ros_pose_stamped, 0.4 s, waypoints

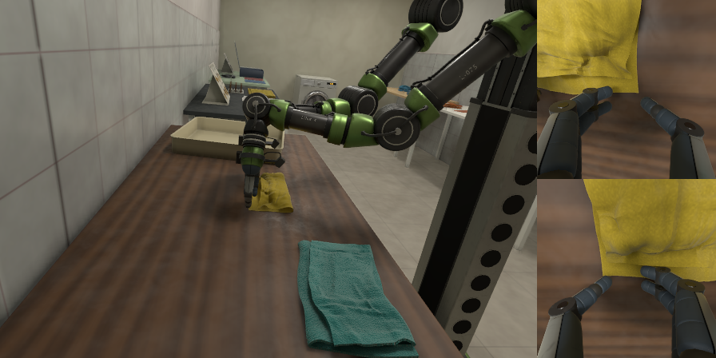R 633 -92 845, 0 2 -100, -12 99 2, 39, tips 0 -29 146, 12 27 146, -12 28 146. L 635 106 859, -1 -14 -99, 9 99 -14, 39, tips 0 28 146, 12 -27 147, -12 -27 147. Base. Camera 658 933 1249, -8 -92 -37, -99 4 10
right_pose: {position: {x: 0.6335, y: -0.0920, z: 0.8450}, orientation: {x: 0.059, y: -0.998, z: -0.008, w: 0.002}}
right_gripper: {position: 0.0391}
right_thumb: {thumb_x: 0.0000, thumb_y: -0.0287, thumb_z: 0.1455}
right_index: {index_x: 0.0115, index_y: 0.0273, index_z: 0.1462}
right_middle: {middle_x: -0.0115, middle_y: 0.0277, middle_z: 0.1463}
left_pose: {position: {x: 0.6346, y: 0.1057, z: 0.8593}, orientation: {x: -0.043, y: -0.997, z: 0.071, w: 0.003}}
left_gripper: {position: 0.0387}
left_thumb: {thumb_x: 0.0000, thumb_y: 0.0284, thumb_z: 0.1456}
left_index: {index_x: 0.0115, index_y: -0.0273, index_z: 0.1467}
left_middle: {middle_x: -0.0115, middle_y: -0.0273, middle_z: 0.1465}
base: {forward: 0.0000, left: 0.0000, turn_left: 0.000}

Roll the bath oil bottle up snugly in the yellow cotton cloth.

right_pose: {position: {x: 0.6272, y: -0.0920, z: 0.8367}, orientation: {x: 0.051, y: -0.999, z: -0.008, w: 0.002}}
right_gripper: {position: 0.0395}
right_thumb: {thumb_x: 0.0000, thumb_y: -0.0291, thumb_z: 0.1455}
right_index: {index_x: 0.0115, index_y: 0.0275, index_z: 0.1461}
left_pose: {position: {x: 0.6337, y: 0.1059, z: 0.8596}, orientation: {x: -0.036, y: -0.997, z: 0.071, w: 0.003}}
left_gripper: {position: 0.0390}
left_thumb: {thumb_x: 0.0000, thumb_y: 0.0288, thumb_z: 0.1454}
left_index: {index_x: 0.0115, index_y: -0.0271, index_z: 0.1466}
left_middle: {middle_x: -0.0115, middle_y: -0.0270, middle_z: 0.1468}
base: {forward: -0.0001, left: 0.0000, turn_left: 0.000}
